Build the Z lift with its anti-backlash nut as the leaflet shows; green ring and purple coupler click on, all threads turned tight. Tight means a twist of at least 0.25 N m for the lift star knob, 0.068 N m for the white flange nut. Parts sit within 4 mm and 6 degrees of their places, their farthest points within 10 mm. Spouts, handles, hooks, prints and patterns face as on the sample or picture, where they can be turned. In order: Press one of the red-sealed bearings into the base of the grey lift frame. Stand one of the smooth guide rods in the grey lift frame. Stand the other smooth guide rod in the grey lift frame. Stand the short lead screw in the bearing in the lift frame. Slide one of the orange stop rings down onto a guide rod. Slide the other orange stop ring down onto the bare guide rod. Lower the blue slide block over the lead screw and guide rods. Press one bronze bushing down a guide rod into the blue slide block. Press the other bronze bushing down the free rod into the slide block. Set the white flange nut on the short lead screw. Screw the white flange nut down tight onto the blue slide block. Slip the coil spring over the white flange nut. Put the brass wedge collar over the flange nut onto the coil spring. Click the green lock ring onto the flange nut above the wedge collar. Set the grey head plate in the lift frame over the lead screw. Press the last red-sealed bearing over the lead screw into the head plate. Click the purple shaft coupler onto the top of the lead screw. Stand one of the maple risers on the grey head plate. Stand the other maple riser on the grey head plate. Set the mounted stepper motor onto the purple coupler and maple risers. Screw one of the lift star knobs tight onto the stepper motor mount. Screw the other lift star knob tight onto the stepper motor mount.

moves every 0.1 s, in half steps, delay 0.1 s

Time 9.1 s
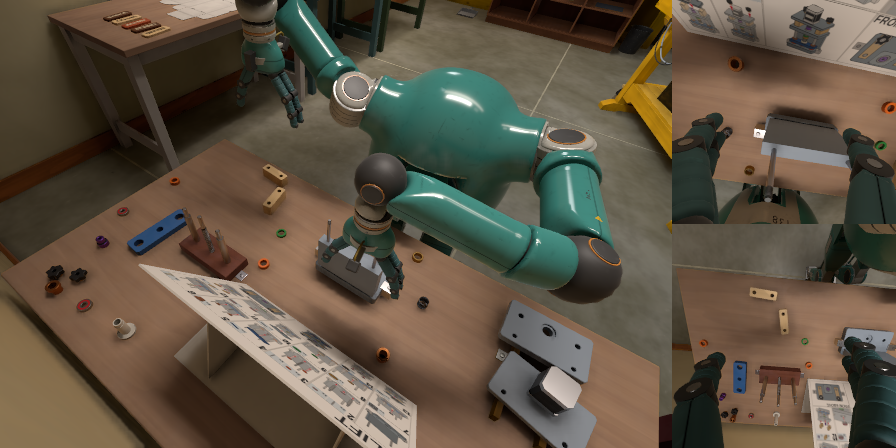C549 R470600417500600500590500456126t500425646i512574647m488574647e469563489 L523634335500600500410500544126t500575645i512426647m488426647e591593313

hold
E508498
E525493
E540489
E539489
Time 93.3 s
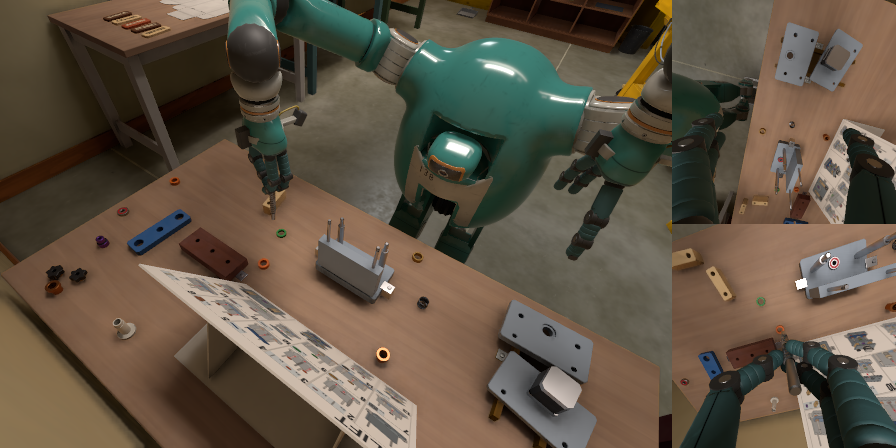C549 R482606366499600499572500430000t500492645i512510647m488503646e472552440 L599588335500600500462500407126t500575645i512426647m488426647e669553322

R590450493500470500500
R591460495500472500500
R596474494500472500500
R596502494502470499500
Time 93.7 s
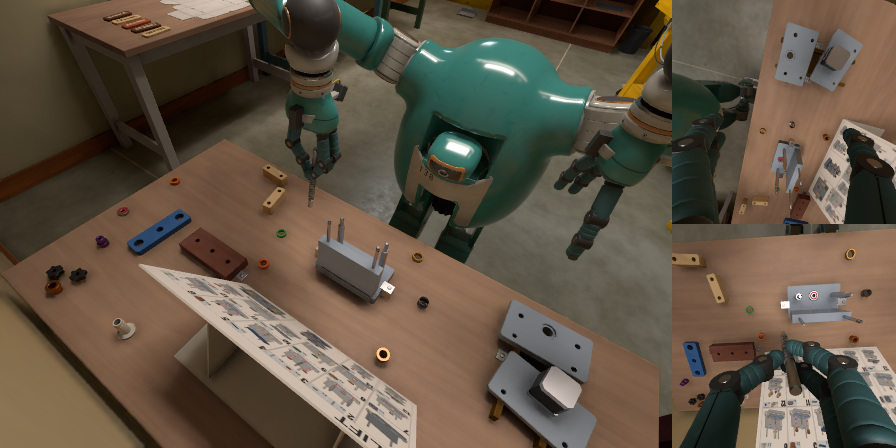C549 R499597365499600499584500446000t500492645i512510647m488503646e475547436 L599588335500600500462500407126t500575645i512426647m488426647e669553322

R589532495502470499500
R570562495500472500500e509510467
R552584498500472500500e503522469
R535596498499470498500e495536472
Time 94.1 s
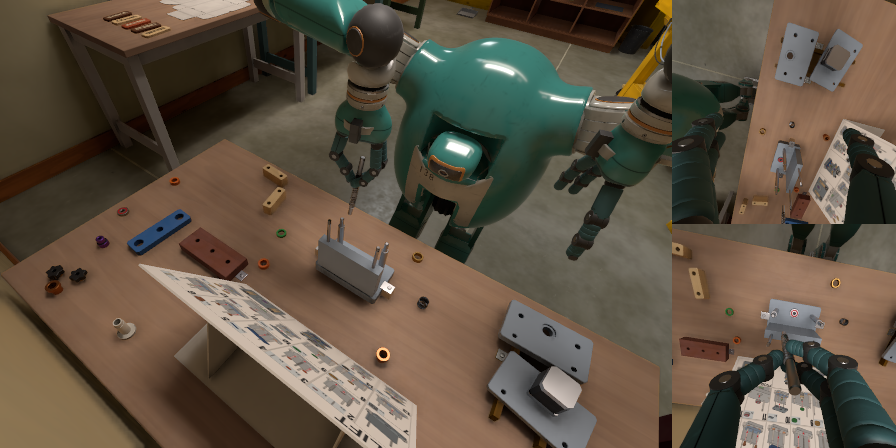C549 R520605364499600500595501468000t500492645i512510647m488503646e479548426 L599588335500600500462499407126t500575645i512426647m488426647e669553322

R522600497501470497500
R513596498500472500500
R509594499500474500500
R504578499499478498500
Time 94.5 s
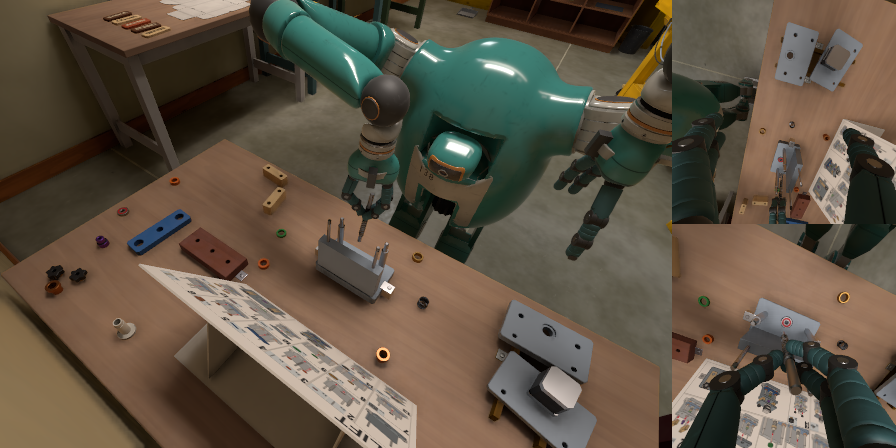C549 R525627363500600500600500490000t500492645i512510647m488503646e477559420 L599588335500600500462500407126t500575645i512426647m488426647e669553322

R501558502499482498500
R500530500
hold
R500500500
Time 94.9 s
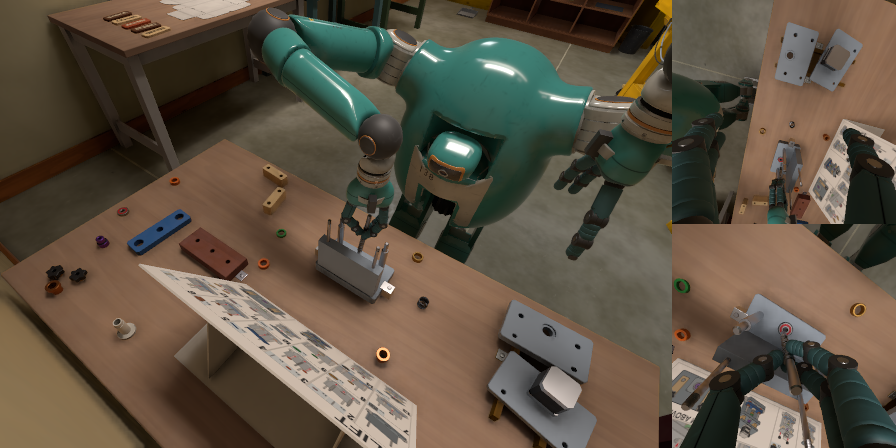C549 R525638363500600500600500501000t500492645i512510647m488503646e476563419 L599588335500600500462499407126t500575645i512426647m488426647e669553322

hold
hold
hold
R500502500501500497500
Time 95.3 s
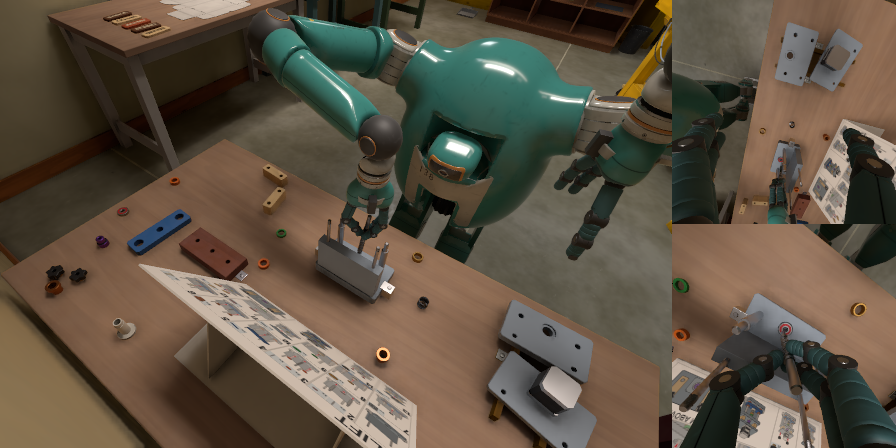C549 R525638363500600500600500501000t500492645i512510647m488503646e476563419 L599588335500600500462500407126t500575645i512426647m488426647e669553322

R500508500501500494500
R498510501502500492500
R498508501502500492500
R500506500501500494500
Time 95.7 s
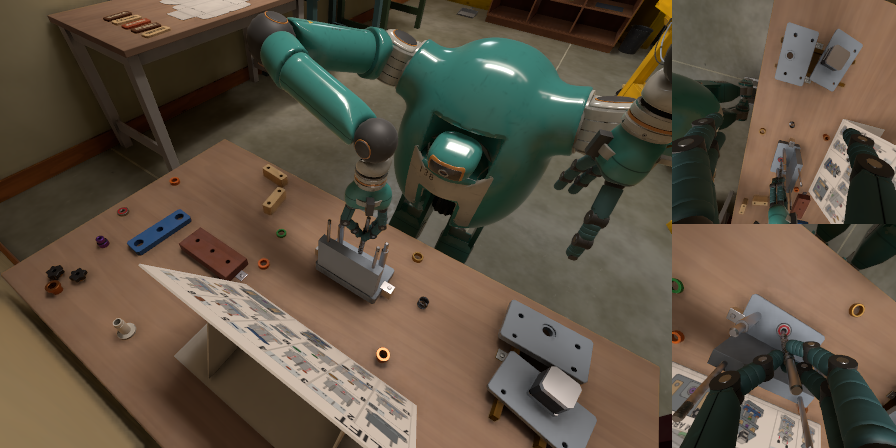C549 R525640364505600501600495500000t500492645i512510647m488503646e475566420 L599588335500600500462500407126t500575645i512426647m488426647e669553322

hold
hold
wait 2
R501502502
R501506502
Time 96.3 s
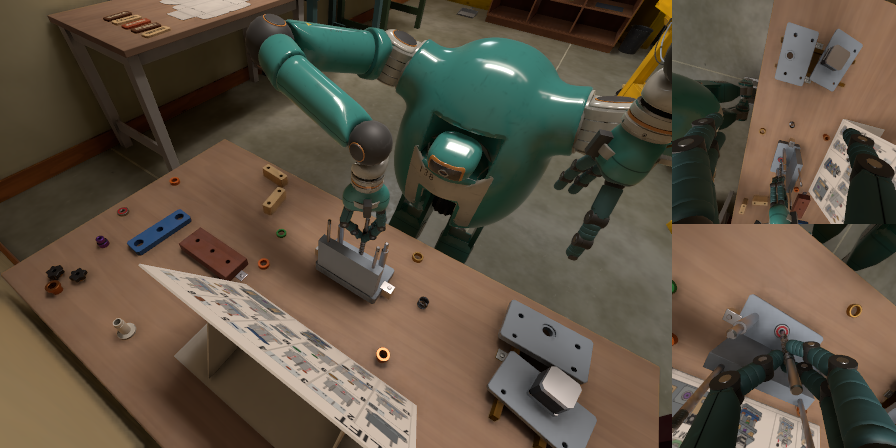C549 R525640364507600501600493500000t500492645i512510647m488503646e475566420 L599588335500600500462500407126t500575645i512426647m488426647e669553322

R500508500
R500508500
R500510500
R500512500500500507500
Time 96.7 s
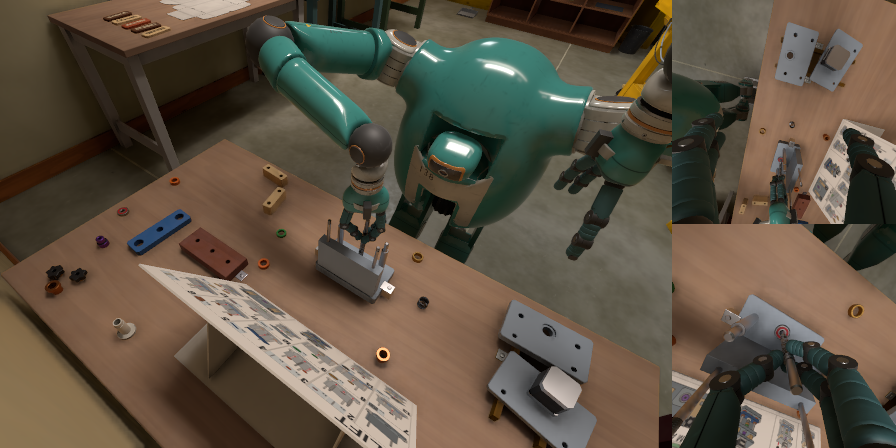C549 R525642364506600501600494501000t500492645i512510647m488503646e475567420 L599588335500600500462500407126t500575645i512426647m488426647e669553322

R499514498499500513500
R499516498499500516500
R498520501497500514500
R500522500498500508500
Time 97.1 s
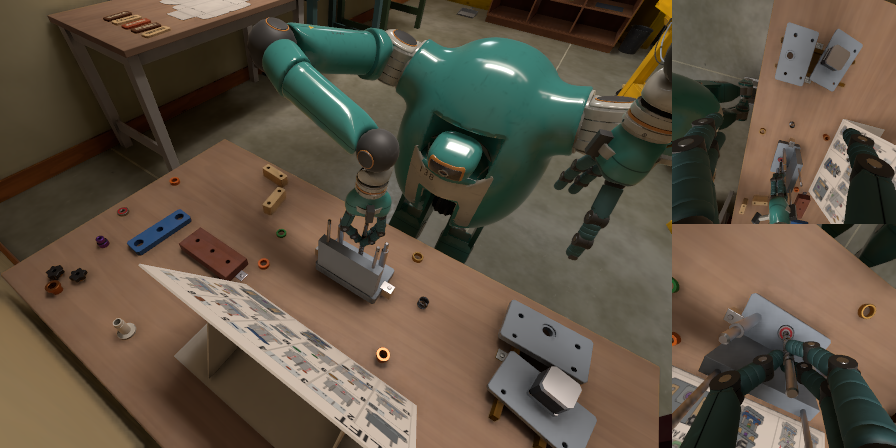C549 R525645363499600500600501501000t500492645i512510647m488503646e477567417 L599588335500600500462500407126t500575645i512426647m488426647e669553322

R498522501
R498516501501500502500
hold
hold
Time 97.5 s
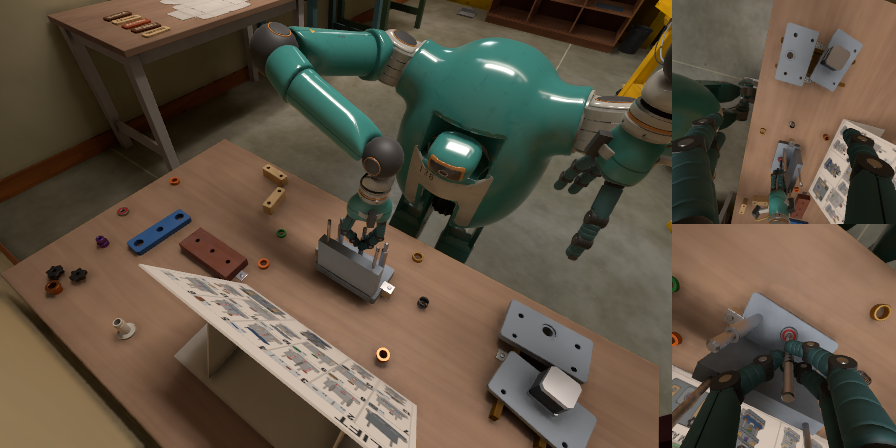C549 R525648364495600500600505501000t500492645i512509646m488502645e477568415 L599588335500600500462500407126t500575645i512426647m488426647e669553322

R500502500
R498498501
Rt500501499i500498499m500503500
Rt500494500i500504500m500510501
Rt500490501i500508500m500514501
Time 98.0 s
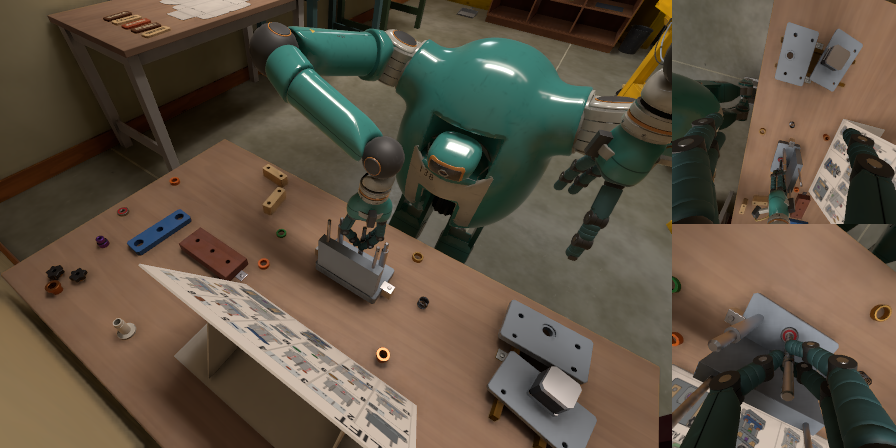C549 R525648364495600500600505501000t500491645i512510647m488504645e477568415 L599588335500600500462500407126t500575645i512426647m488426647e669553322

Rt500490501i500508500m500515502
Ri500506500m500513502
Rm500511502
R502500499i500503500m500509501
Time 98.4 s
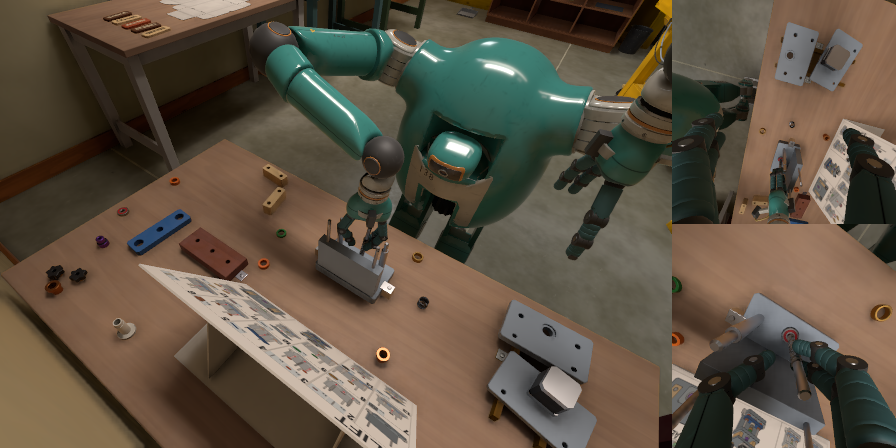C549 R525648364495600500600505501020t500481646i512518647m488518647e477568415 L599588335500600500462500407126t500575645i512426647m488426647e669553322

hold
Ri500499500m500499500
Rm500496500
hold
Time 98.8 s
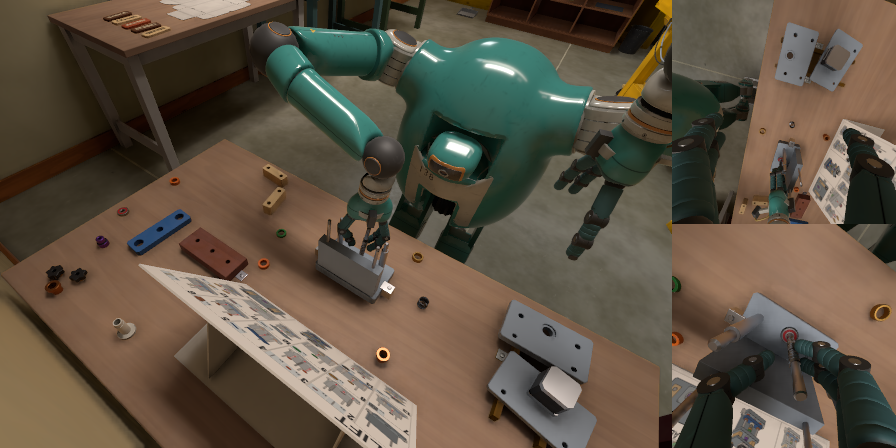C549 R525648364495600500600505501022t500481646i512519647m488522647e477568415 L599588335500600500462500407126t500575645i512426647m488426647e669553322

Ri500499500
R500496500m500498500
R500476500e503480505
R500450500t500496500i500504500m500503500
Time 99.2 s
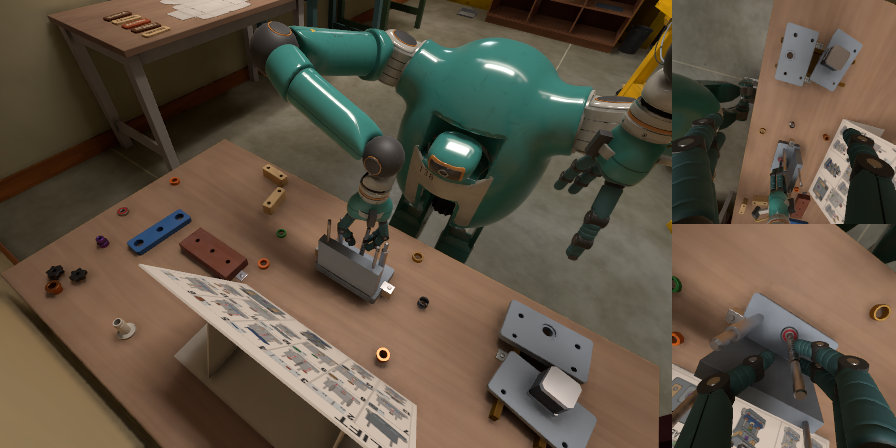C549 R525647364495600500600505501020t500481646i512518647m488518647e477567415 L599588335500600500462500407126t500575645i512426647m488426647e669553322

R500426500500502500500t500490500i500510500m500510500
R498410501500504500500
R488404501499512498500
R471408501499522498500
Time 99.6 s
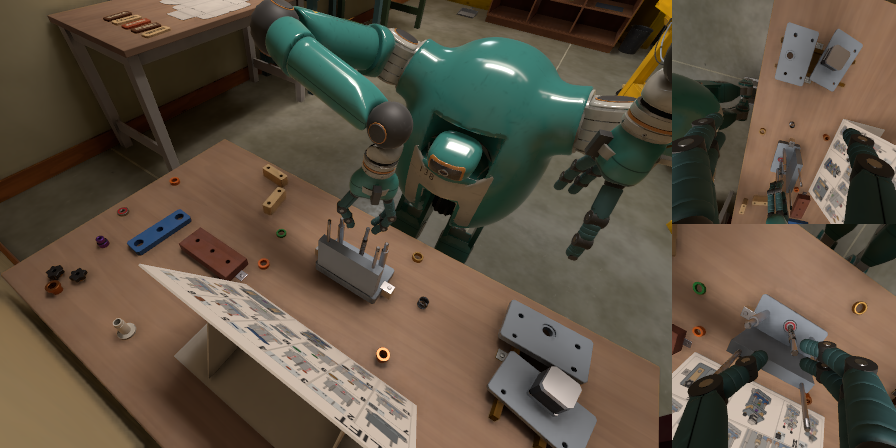C549 R524627364495600499600505496038t500472646i512527647m488527647e478557420 L599588335500600500462500407126t500575645i512426647m488426647e669553323

R444426500499526498500
R421448499501526497500
R407474499501526497500
R400494499499526498500
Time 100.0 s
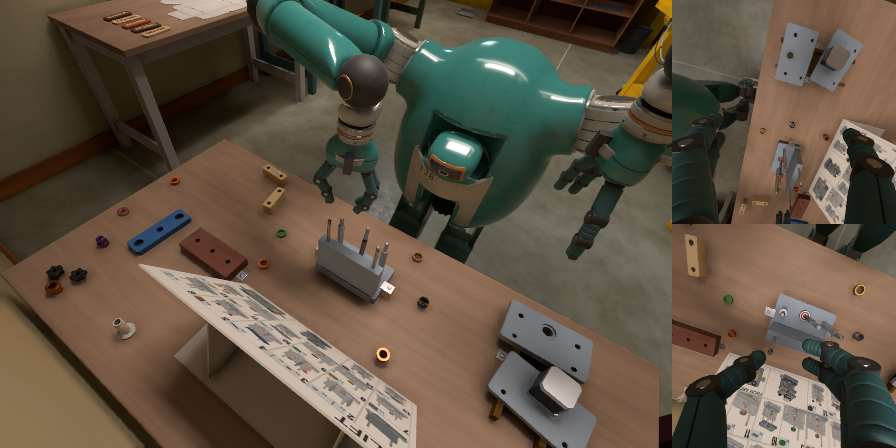C549 R508615363497600500597503476039t500471646i512528647m488528647e475553430 L599588335500600500462500407126t500575645i512426647m488426647e669553323

R398510497499526498500e482510537
R401520498500526500500
R407534499500524500500
R413550497497526499500
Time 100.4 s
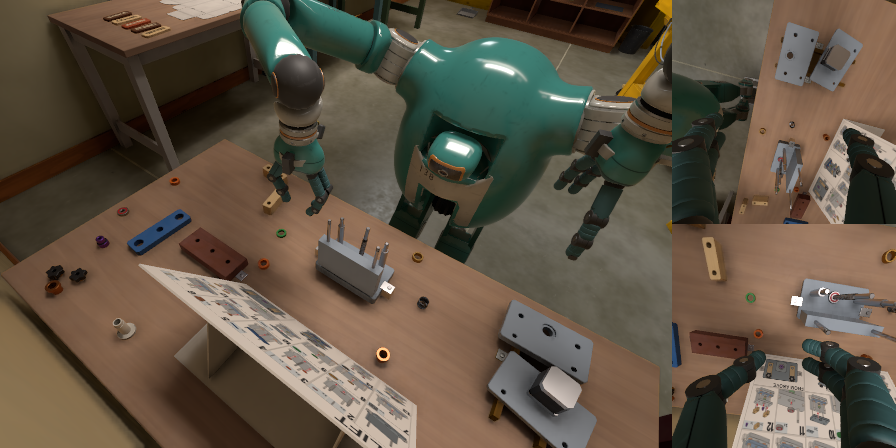C549 R486619363498600500591502458040t500471646i512528647m488528647e471557436 L599588335500600500462499407126t500575645i512426647m488426647e669553322

R424568496497526499500
R437578497500526500500
R453588499500526500500
R466594499499526498500
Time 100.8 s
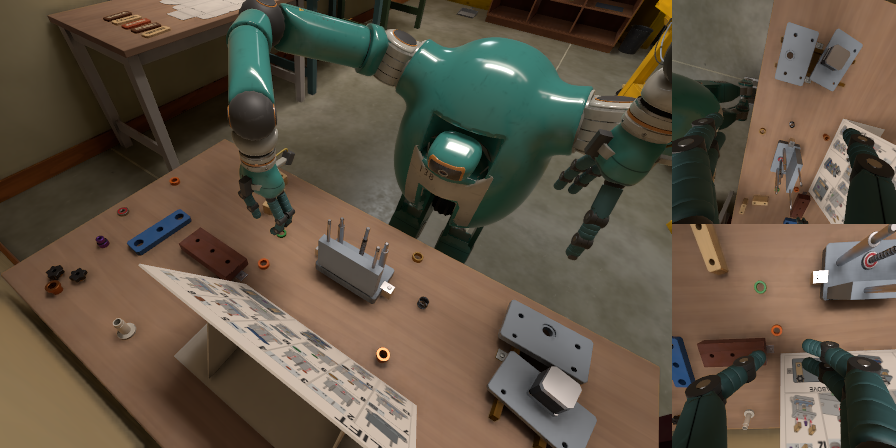C549 R472636363499600500580501440040t500471646i512528647m488528647e468565437 L599588335500600500462499407126t500575645i512426647m488426647e669553322

R476596500499526498500
R484594499500524500500
R492578498500520500500
R497556499500514500500e500520490
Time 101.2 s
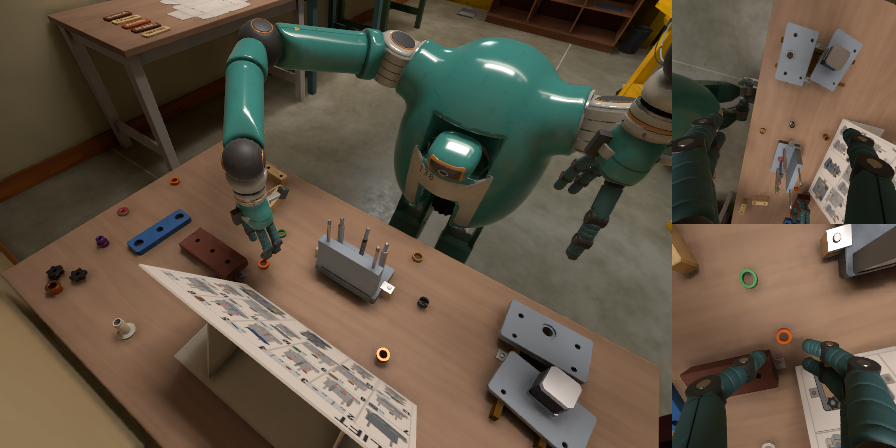C549 R468656363500600501568500427040t500471646i512528647m488528647e467575435 L599588335500600500462500407126t500575645i512426647m488426647e669553322

R500530500498508501500e501506494
hold
hold
hold
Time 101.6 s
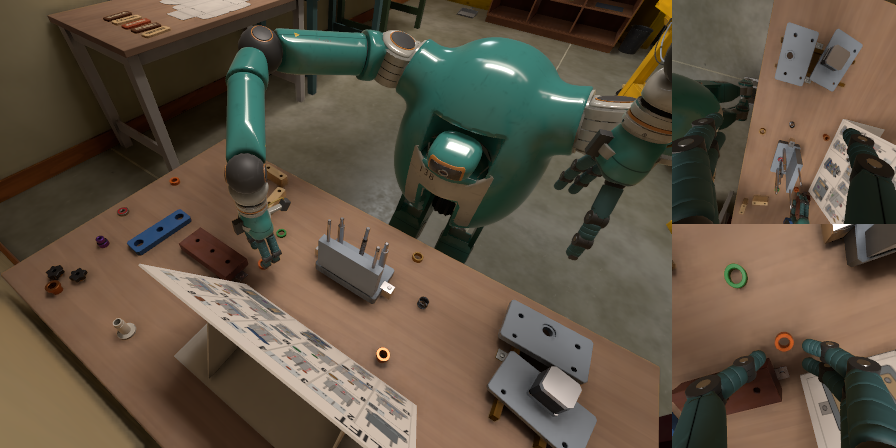C549 R468660363499600500566500425040t500471646i512528647m488528647e467576434 L599588335500600500462499407126t500575645i512426647m488426647e669553322

R498516501
R498534501
R499540503
R500532500
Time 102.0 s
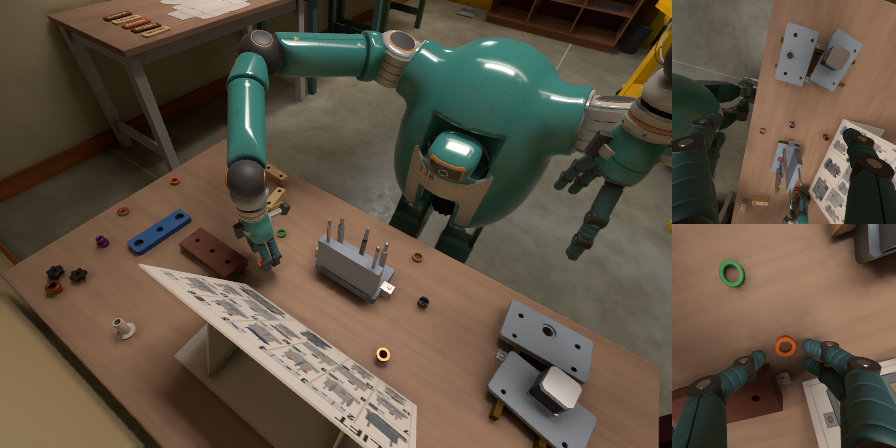C549 R468665363499600500566500425040t500471646i512528647m488528647e467578433 L599588335500600500462500407126t500575645i512426647m488426647e669553322

R500518500
R500506500499500498500
hold
hold
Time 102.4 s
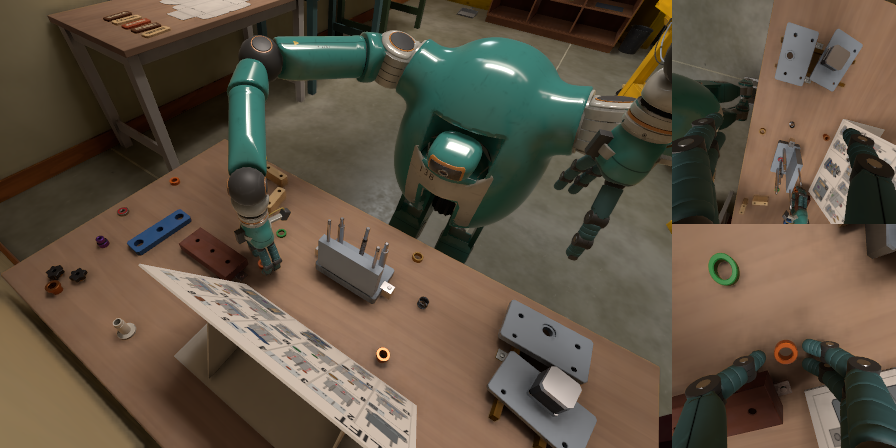C549 R468668363500600499566500425040t500471646i512528647m488528647e467580433 L599588335500600500462499407126t500575645i512426647m488426647e669553322

hold
R500504500
R500508500
R500510500
R500510500
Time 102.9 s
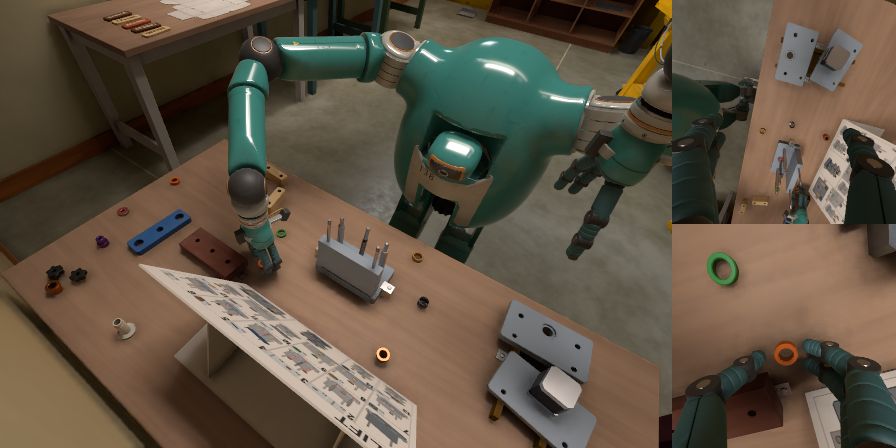C549 R468669363500600500566500425040t500471646i512528647m488528647e467581433 L599588335500600500462500407126t500575645i512426647m488426647e669553322

R500510500
R500500500
hold
Rm500501500
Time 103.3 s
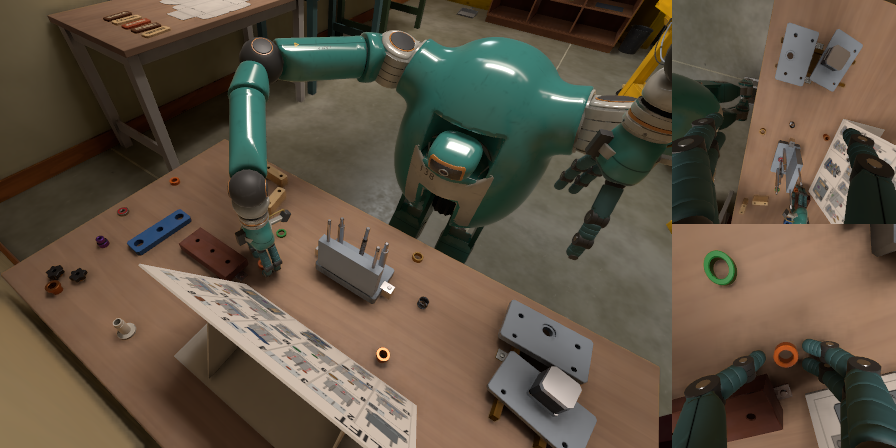C549 R468669363500600500566500425040t500471646i512528647m488528647e467581433 L599589335500600500463500407126t500575645i512426647m488426647e669553322

hold
Rm500501499
hold
Rt500505500i500495500m500495500
Rm500496500
Rt500505500i500495500m500496501
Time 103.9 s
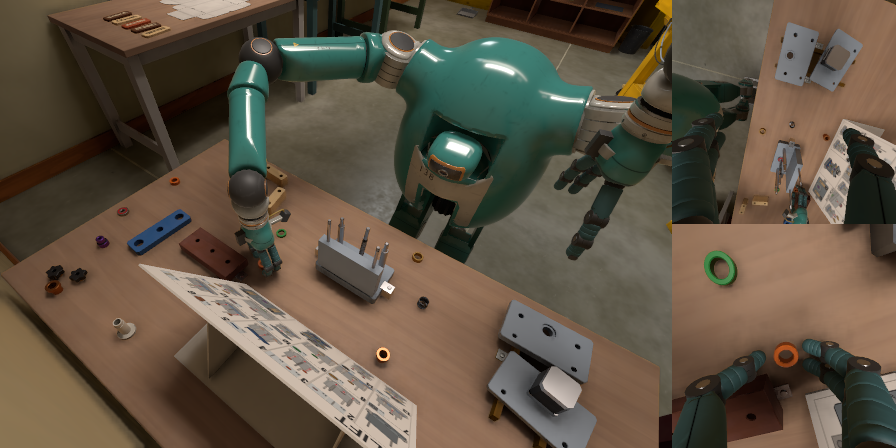C549 R468669363500600500566500425036t500473646i512526647m488526646e467581433 L599588335500600500462500407126t500575645i512426647m488426647e669553322

Rt500505500i500495500m500495500
Rt500505500i500495500m500495500
Rt500505500i500495500m500495500
Rt500505500i500495500m500495500
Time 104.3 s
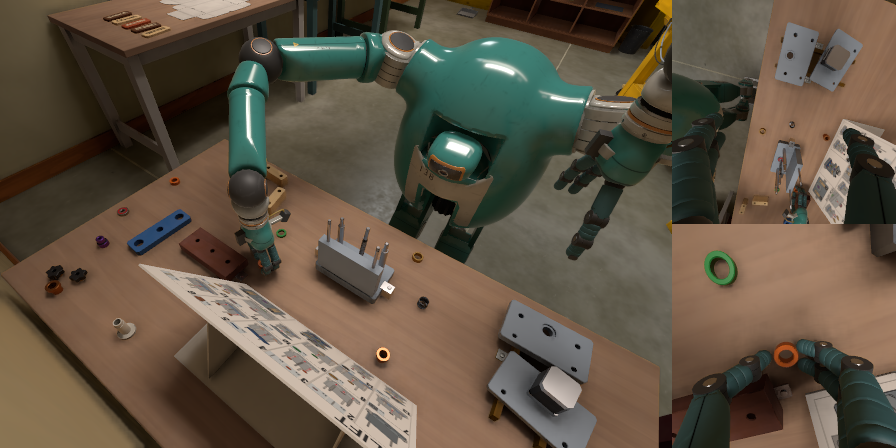C549 R468669363500600500566500425024t500479646i512520647m488521647e467581433 L599588335500600500462500407126t500575645i512426647m488426647e669553322

Rt500505500i500495500m500495500
R500502500t500500499i500500499m500495500
R500504500t500503499i500498499m500498499
Rt500507497i500495498m500497498
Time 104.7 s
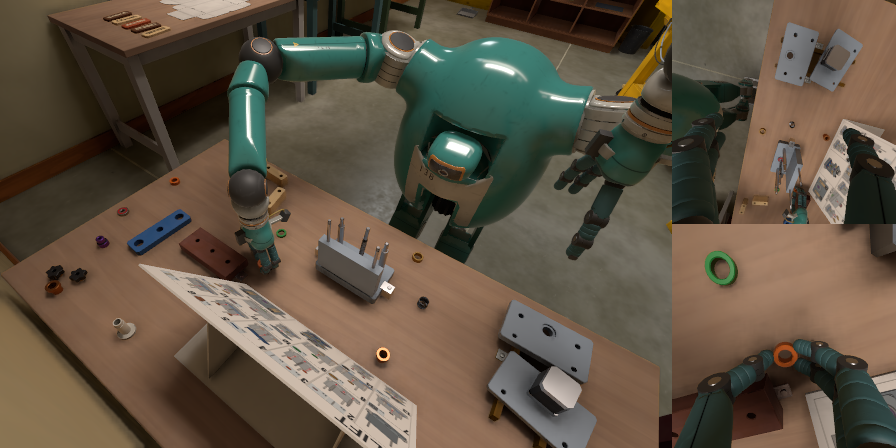C549 R468669363500600499566500425021t500480646i512518647m488518647e467581433 L599588335500600500462500407126t500575645i512426647m488426647e669553322

R500504500
Rt500507498
R500504500m500496499
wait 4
R500488500
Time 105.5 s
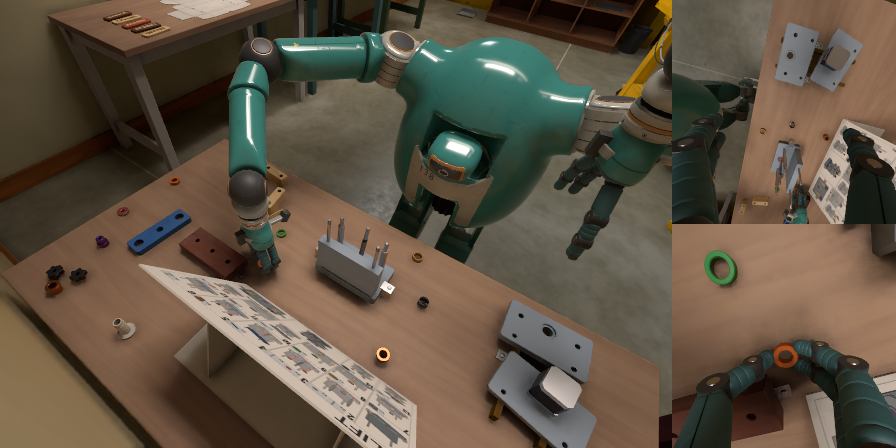C549 R468669363500600500566500425019t500481645i512518646m488518646e467581433 L599588335500600500462500407126t500575645i512426647m488426647e669553322

R500472500500498500500
R502448499500494500500
R506430501500488500500
R509412499500484500500
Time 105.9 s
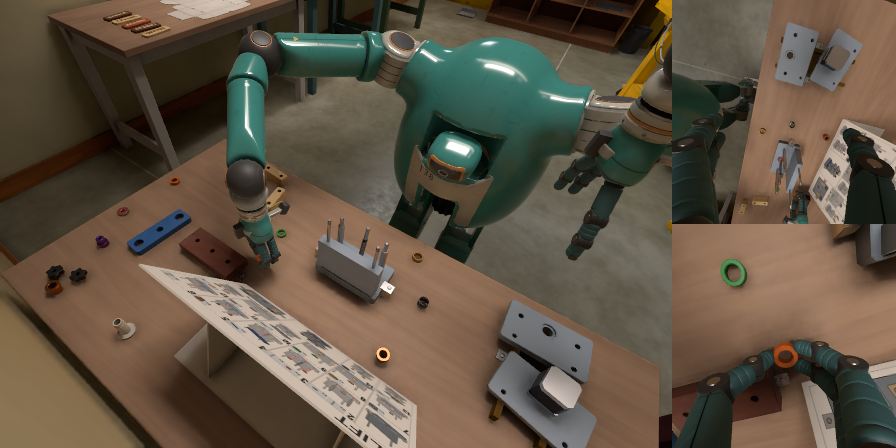C549 R468661363500600500568500427019t500481645i512518647m488518646e467578434 L599588335500600500462500407126t500575645i512426647m488426647e669553322

R512404499502484499500
R519402499502482499500
R528402498500482500500
R539406497500482500500
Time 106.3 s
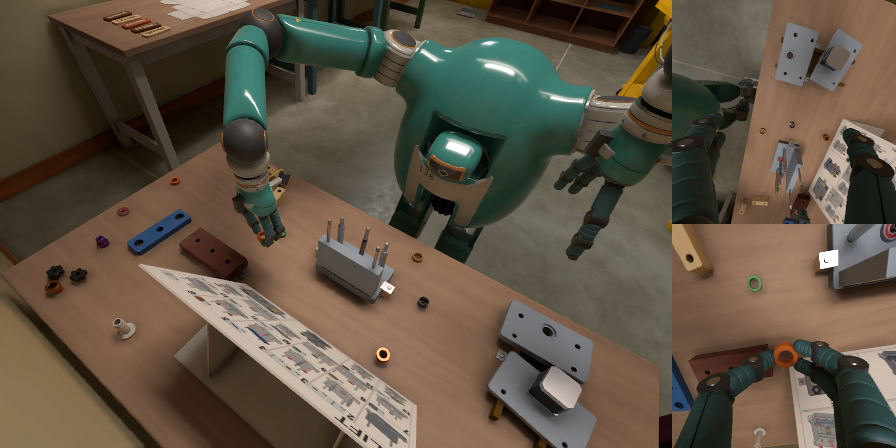C549 R472637363500600500578500438019t500482645i512518647m488518646e468566437 L599588335500600500462500407126t500575645i512426647m488426647e669553322

R548412496502482499500e514456495
R561422494503482501500
R574432490501484502500
R584446491500484500500
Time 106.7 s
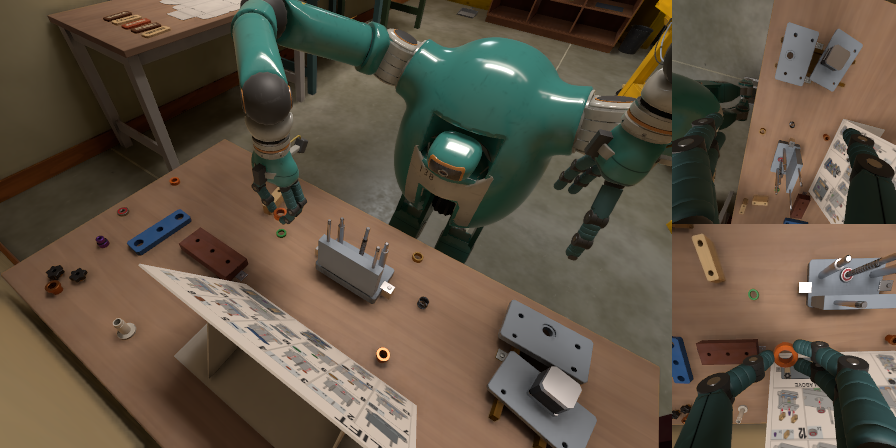C549 R483621362500600500585500448019t500482645i512518647m488518646e470559436 L599588335500600500462500407126t500575645i512426647m488426647e669553322

R591460491502482499500
R595474490502482499500
R601484488500484500500
R601494488500484500500
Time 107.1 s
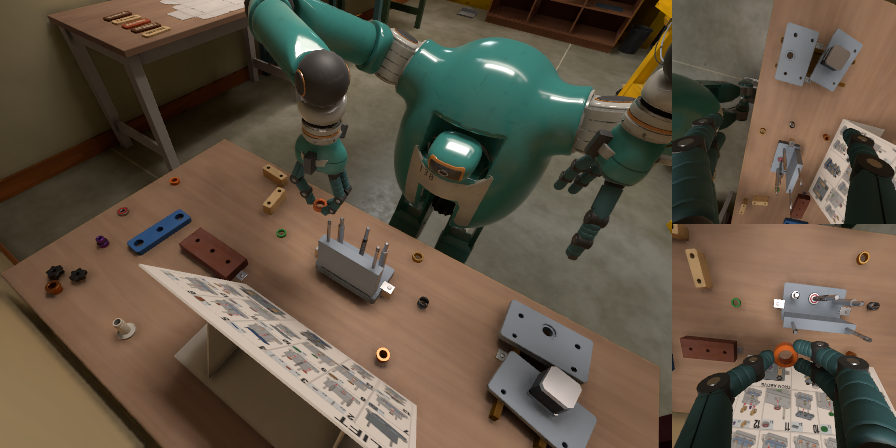C549 R504613359500600501591501459019t500482645i512518647m488518646e474554430 L599588335500600500462500407126t500575645i512426647m488426647e669553322

R601500488500482500500
R597512489500482500500
R595526490499482498500e535496449
R579550491501484497500
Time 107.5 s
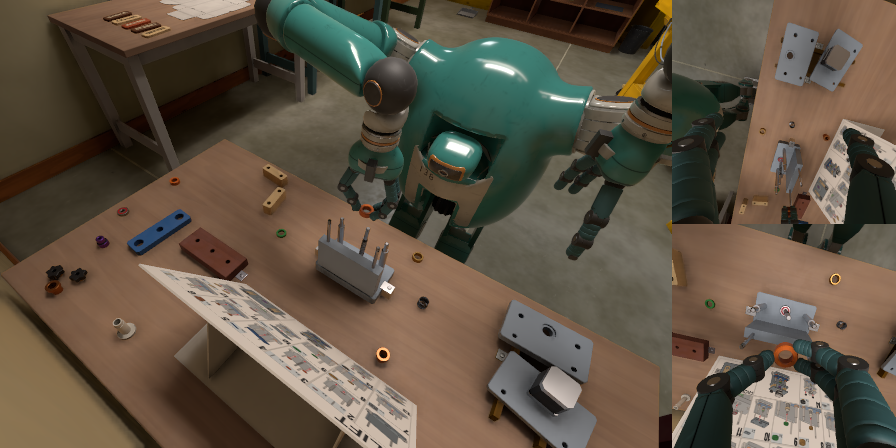C549 R529615357499600500596501474019t500482645i512518647m488518646e483552416 L599588335500600500462500407126t500575645i512426647m488426647e669553322

R560566492502484499500
R533568494500488500500
R513554498500490500500
R503528501
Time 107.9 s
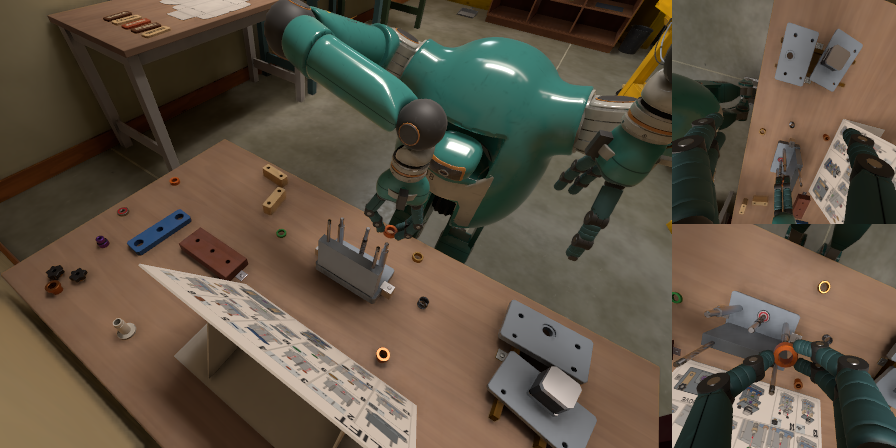C549 R537628356499600501598501482019t500482645i512518647m488518646e486556409 L599588335500600500462500407126t500575645i512426647m488426647e669553323

R500508500
hold
R500500500
hold
R500500500
R500504500
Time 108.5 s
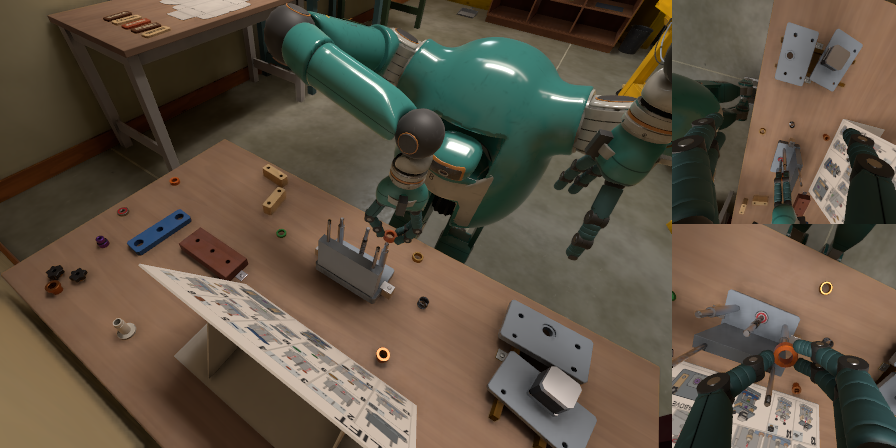C549 R538630356500600501599500484019t500482645i512518647m488518646e486558408 L599588335500600500462500407126t500575645i512426647m488426647e669553323

R498520497
R494538495
R494546495
R499542498
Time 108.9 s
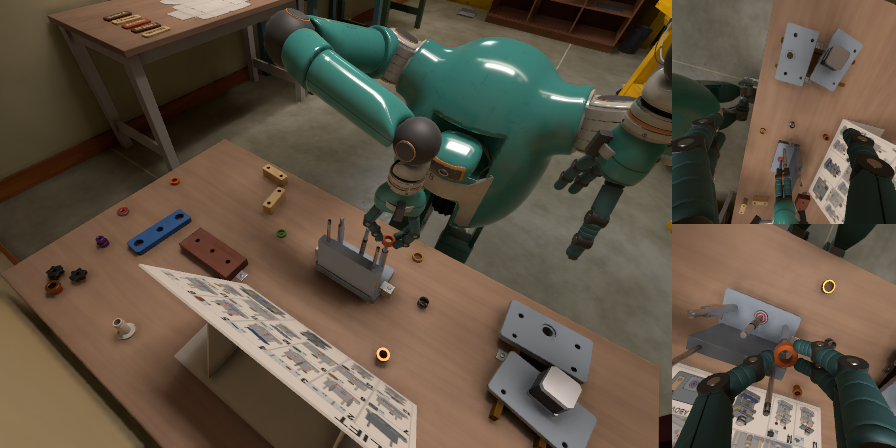C549 R537634355500600501599500484019t500482645i512518647m488518646e486560407 L599588335500600500462500407126t500575645i512426647m488426647e669553323

R503526501
hold
R500500500
hold
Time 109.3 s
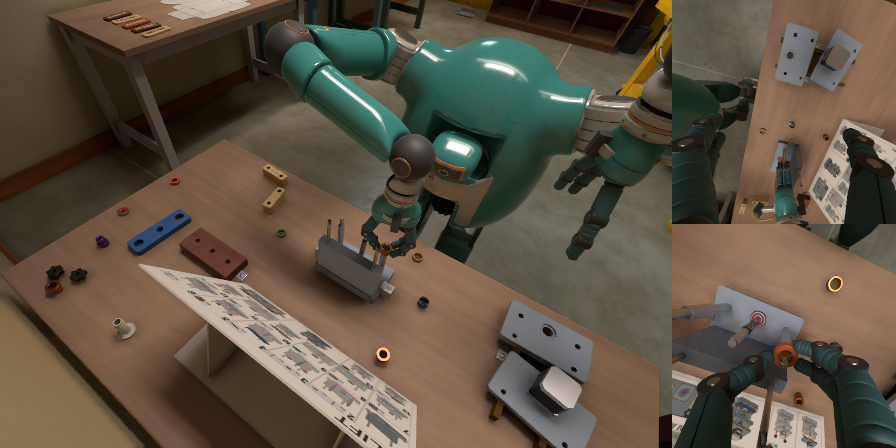C549 R537640355500600501599500484019t500482645i512518647m488518646e486564406 L599588335500600500462499407126t500575645i512426647m488426647e669553323

hold
R500504500
R500506500
R500508500
R499508498
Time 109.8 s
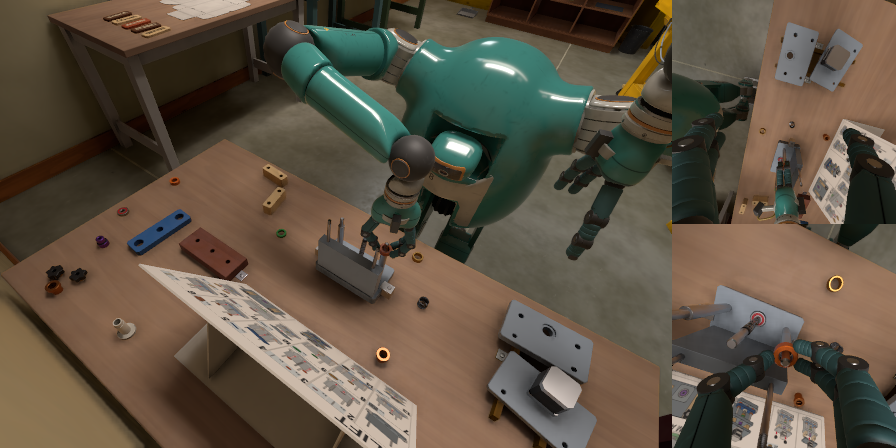C549 R537641355500600501599500484019t500482645i512518646m488518646e486564406 L599588335500600500462499407126t500575645i512426647m488426647e669553323

R499510498
R499508498
R500504500
hold
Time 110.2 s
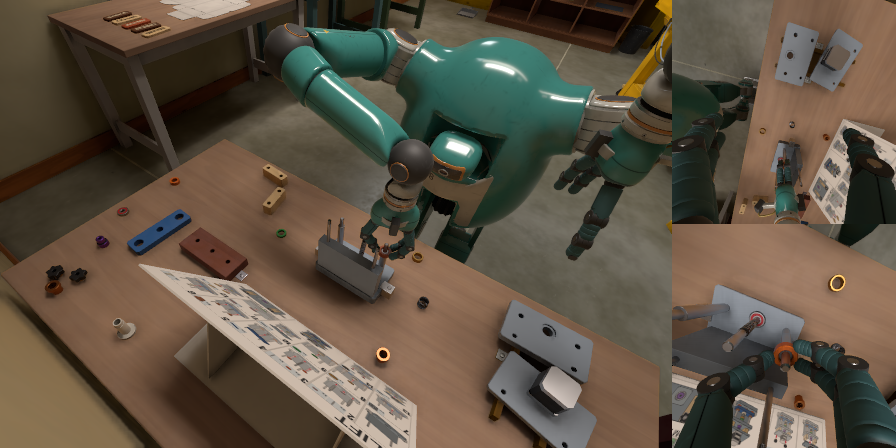C549 R537643355500600501599500484019t500482645i512518646m488518646e486565406 L599588335500600500462500407126t500575645i512426647m488426647e669553323

hold
R501516502
R503532501
R503542501
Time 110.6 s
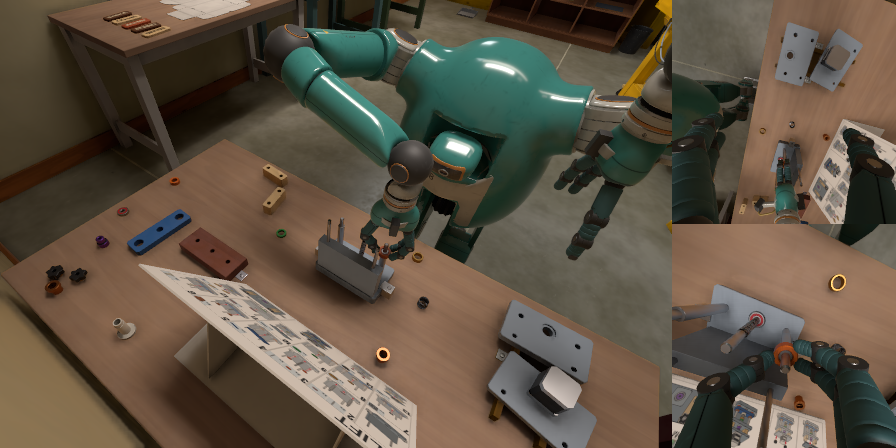C549 R537644355500600501599500484019t500482645i512518646m488518646e486566406 L599588335500600500462499407126t500575645i512426647m488426647e669553323

R500544500
R500544500
R500544500
R500538500
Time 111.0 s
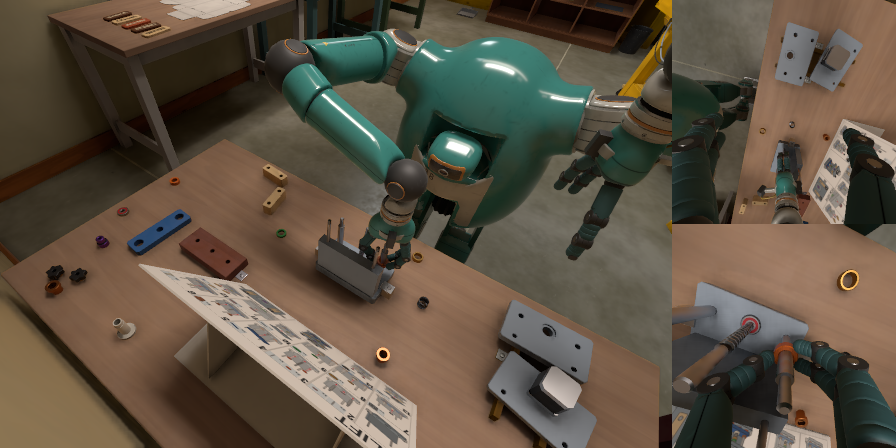C549 R538655355500600501599500484019t500481645i512518646m488518646e486572403 L599588335500600500462500407126t500575645i512426647m488426647e669553323

R499532498
R499518498
hold
hold
